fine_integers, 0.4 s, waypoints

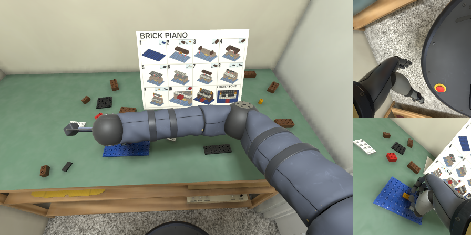R 450 160 835, 0 5 -100, 100 -1 0, 1, tips 18 35 106, 19 58 108, 6 44 74, -10 40 66, -22 39 59. L 33 270 345, -72 -21 -66, -53 -44 72, 96, tips 15 12 123, 21 -106 124, 4 -106 125, -13 -107 122, -28 -104 102. Base. Head -2 51. Camera 127 -3 1330, 64 -3 -77, -4 -100 0
44959,16021,83472,-22035,-21869,-544,95,1768,3497,10623,1864,5832,10768,635,4351,7403,-961,4028,6592,-2156,3911,5940,3274,27043,34495,21281,-11727,-7809,9600,1507,1204,12307,2107,-10570,12422,401,-10624,12529,-1250,-10690,12154,-2810,-10442,10219,0,0,0,-414,8817

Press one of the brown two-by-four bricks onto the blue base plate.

44966,16042,83811,-22028,-21873,-525,62,1761,3520,10610,1857,5877,10766,592,4363,7332,-970,4057,6535,-2138,3913,5948,3285,27037,34494,21283,-11728,-7808,9600,1507,1204,12307,2107,-10569,12422,401,-10622,12529,-1250,-10690,12154,-2810,-10440,10220,0,0,2,-414,8817
